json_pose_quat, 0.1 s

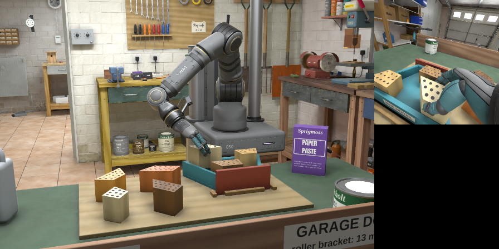R 370 -204 950, -1 57 -82, 100 1 0, 43, tips 13 11 105, 18 67 105, 3 67 106. Base. Camera 1501 -549 1286, -95 25 -21, 25 97 -1
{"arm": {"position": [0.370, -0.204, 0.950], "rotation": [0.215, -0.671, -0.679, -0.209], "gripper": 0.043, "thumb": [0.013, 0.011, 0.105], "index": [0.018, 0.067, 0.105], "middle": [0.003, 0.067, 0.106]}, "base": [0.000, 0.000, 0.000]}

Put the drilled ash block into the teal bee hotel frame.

{"arm": {"position": [0.370, -0.204, 0.942], "gripper": 0.028, "thumb": [0.014, 0.033, 0.101], "index": [0.017, 0.053, 0.103], "middle": [0.003, 0.058, 0.103]}}
